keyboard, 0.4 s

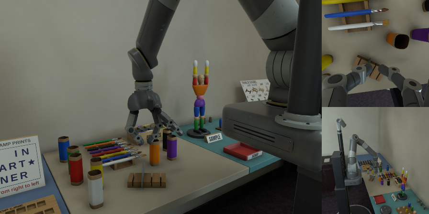R -53 269 763, 2 100 4, 91 -3 41, 11, tips 0 -18 176, 30 122 159, 0 16 178, -30 125 157. Base. Camera 403, 0 20 98, 100 0 0

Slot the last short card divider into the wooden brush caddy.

> f28 s40 k1 e20 j1
